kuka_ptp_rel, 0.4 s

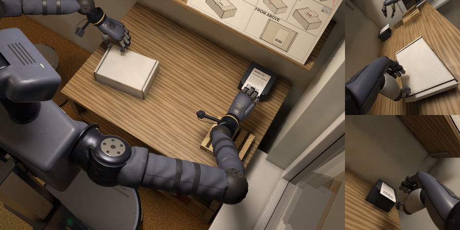R joints 62 67 -107 92 -51 -47 138, 612 -416 912, 70 -9 -71, 71 0 71, 31, tips 15 24 125, 21 70 125, 4 70 125, -12 70 121, -27 72 109. L joints 70 43 -89 88 100 -46 -42, 542 129 902, -1 0 -100, -25 97 0, 40, tips 15 -19 124, 21 -74 125, 4 -74 125, -12 -75 122, -28 -77 109. Torso joints 760. Base. Camera -125 -498 2228, 37 19 -91, 52 -85 3

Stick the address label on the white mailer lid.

R: PTP_REL {A1 -8.45, A2 -12.89, A3 1.95, A4 -19.60, A5 -11.22, A6 -9.42, A7 13.94}
R: GRIP(17.4)
R: SET_thumb({thumb_x 0.0, thumb_y 8.2, thumb_z 0.8})
R: SET_index({index_x 0.0, index_y -6.5, index_z 0.0})
R: SET_middle({middle_x 0.0, middle_y -6.6, middle_z 0.7})
R: SET_ring({ring_x 0.0, ring_y -6.0, ring_z 0.0})
R: SET_little({little_x 0.0, little_y -7.2, little_z 0.0})
L: PTP_REL {A1 0.04, A2 0.21, A3 -0.04, A4 0.37, A5 -0.14, A6 0.10, A7 0.19}
L: GRIP(39.5)
